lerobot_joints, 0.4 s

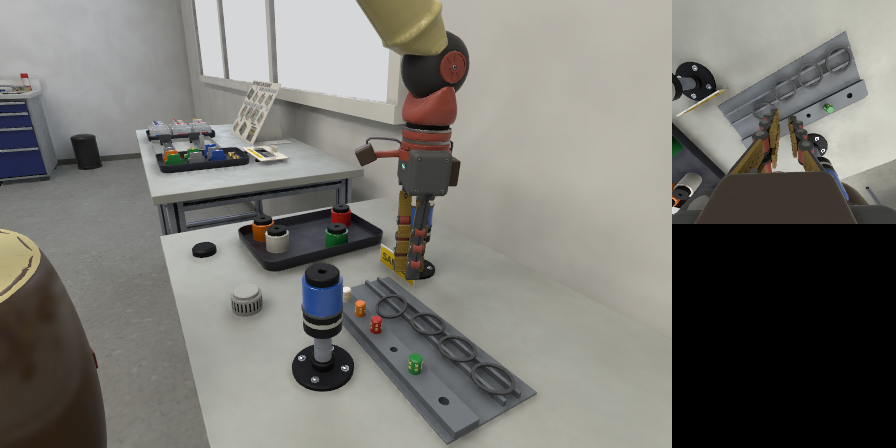R joints 31 28 27 83 0 43 17, 561 -314 126, -2 2 -100, -75 -66 0, 14. Torso joints 208. Camera 93 -549 405, 71 58 -39, 63 -77 1
{"j1.pos": 30.8, "j2.pos": 28.3, "j3.pos": 27.2, "j4.pos": 83.0, "j5.pos": 0.4, "j6.pos": 42.7, "j7.pos": 17.5, "grip.pos": 11, "t1.pos": 207.6}

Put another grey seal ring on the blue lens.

{"j1.pos": 30.0, "j2.pos": 38.1, "j3.pos": 26.5, "j4.pos": 74.6, "j5.pos": 0.5, "j6.pos": 41.1, "j7.pos": 21.6, "grip.pos": 11, "t1.pos": 207.6}
